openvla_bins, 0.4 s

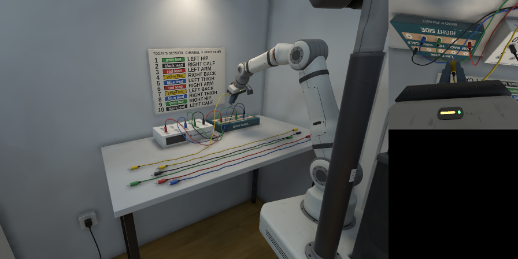R 225 -167 1214, -17 63 76, -82 34 -47, 12. Base. Camera 427, -4 -95 -32

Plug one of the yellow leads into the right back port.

125 167 159 137 139 163 0 128 128 128
